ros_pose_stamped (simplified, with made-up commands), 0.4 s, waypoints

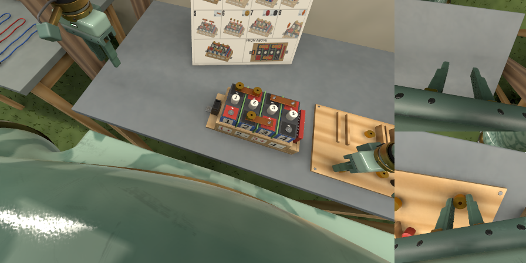R 337 -377 16, 0 0 -100, -38 93 0, 23. L 373 368 174, 0 0 -100, 13 99 0, 42. Base. Head 19 68. Camera 118 19 498, 36 12 -92, 32 -95 0
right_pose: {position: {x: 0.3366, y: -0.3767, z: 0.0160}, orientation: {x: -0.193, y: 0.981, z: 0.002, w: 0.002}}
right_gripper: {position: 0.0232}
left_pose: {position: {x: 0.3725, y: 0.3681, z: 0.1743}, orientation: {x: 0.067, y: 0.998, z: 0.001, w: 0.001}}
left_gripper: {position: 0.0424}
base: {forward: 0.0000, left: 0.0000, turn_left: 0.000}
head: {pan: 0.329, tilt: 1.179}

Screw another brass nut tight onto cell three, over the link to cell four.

right_pose: {position: {x: 0.3393, y: -0.3706, z: 0.0512}, orientation: {x: -0.237, y: 0.971, z: -0.002, w: 0.002}}
right_gripper: {position: 0.0003}
left_pose: {position: {x: 0.3727, y: 0.3682, z: 0.1742}, orientation: {x: 0.067, y: 0.998, z: 0.001, w: 0.000}}
